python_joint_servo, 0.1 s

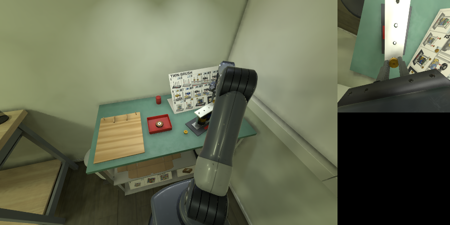R joints 35 50 52 0 78 -165, 539 -332 1002, 0 0 -100, 76 65 0, 25. Torso joints 516. Base. Head -16 46. Camera 19 130 1543, 67 -19 -72, -28 -96 0
arm.servo_j([0.608, 0.876, 0.913, 0.003, 1.354, -2.886])
arm.gripper.move(0.025)
torso.move(0.516)
base.move(0.000, 0.000, 0.000)
head.move(-0.279, 0.802)

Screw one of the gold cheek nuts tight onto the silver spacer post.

arm.servo_j([0.609, 0.878, 0.915, 0.003, 1.350, -2.884])
arm.gripper.move(0.016)
head.move(-0.282, 0.801)
